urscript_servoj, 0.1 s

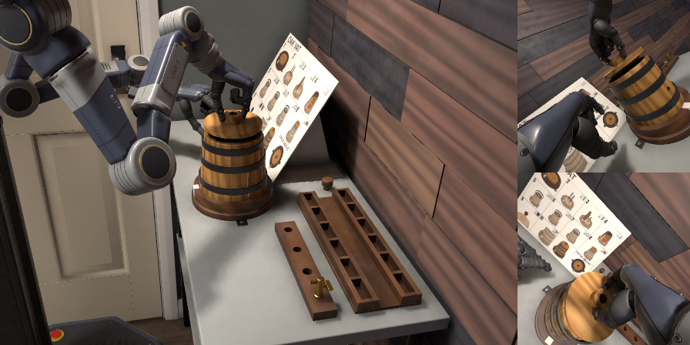R joints 21 37 -64 114 11 -99 40, 443 -40 210, 1 -2 -100, 98 18 0, 20, tips 15 22 124, 15 69 125, 6 45 63, -10 43 56, -22 42 51. L joints 24 -22 -9 110 65 -52 -78, 415 109 117, 47 -33 -82, -67 47 -58, 37, tips 15 -11 125, 15 -83 125, 6 -43 74, -10 -40 66, -22 -39 60. Torso joints 708. Base. Camera 236 -1140 703, 21 84 -50, 97 -22 3
servoj([0.3725, 0.6375, -1.1088, 1.9918, 0.1872, -1.7326, 0.7039]) # right
rq_move(201) # right
set_thumb([0.015, 0.022, 0.124]) # right
set_index([0.015, 0.069, 0.125]) # right
set_middle([0.006, 0.045, 0.063]) # right
set_ring([-0.010, 0.043, 0.056]) # right
set_little([-0.022, 0.042, 0.051]) # right
servoj([0.4216, -0.3857, -0.1538, 1.9232, 1.1415, -0.9122, -1.3614]) # left
rq_move(157) # left
set_thumb([0.015, -0.011, 0.125]) # left
set_index([0.015, -0.083, 0.125]) # left
set_middle([0.006, -0.043, 0.074]) # left
set_ring([-0.010, -0.040, 0.066]) # left
set_little([-0.022, -0.039, 0.060]) # left
set_torso([0.708])
set_base([0.000, 0.000, 0.0000])

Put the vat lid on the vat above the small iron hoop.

servoj([0.3793, 0.6235, -1.1274, 1.9842, 0.1661, -1.7214, 0.7000]) # right
rq_move(242) # right
set_thumb([0.017, 0.043, 0.118]) # right
set_index([0.018, 0.048, 0.118]) # right
set_ring([-0.011, 0.042, 0.056]) # right
servoj([0.4216, -0.3860, -0.1536, 1.9230, 1.1423, -0.9123, -1.3621]) # left
rq_move(156) # left
set_middle([0.006, -0.043, 0.075]) # left
set_little([-0.020, -0.039, 0.060]) # left
set_base([0.000, 0.000, 0.0002])
